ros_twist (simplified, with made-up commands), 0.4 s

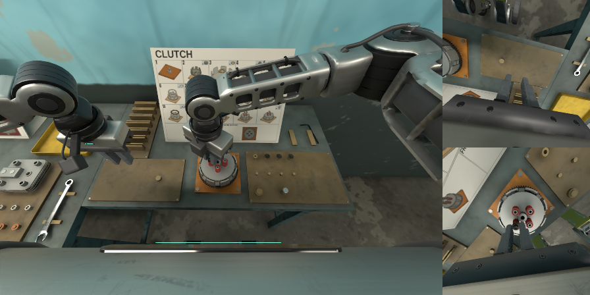R 333 30 94, 0 0 -100, -58 -82 0, 15. L 306 250 133, 0 0 -100, 1 100 0, 22. Base. Head 0 57. Camera 110 0 493, 54 0 -84, 0 -100 0

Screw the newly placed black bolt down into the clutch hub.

right_twist: {linear: {x: 0.000, y: 0.000, z: 0.000}, angular: {x: 0.00, y: 0.00, z: 2.22}}
right_gripper: {position: 0.015}
left_twist: {linear: {x: 0.000, y: 0.000, z: 0.000}, angular: {x: 0.00, y: 0.00, z: 0.00}}
left_gripper: {position: 0.022}
cmd_vel: {linear: {x: 0.000, y: 0.000}, angular: {z: 0.000}}
head: {pan: 0.00, tilt: 0.00}
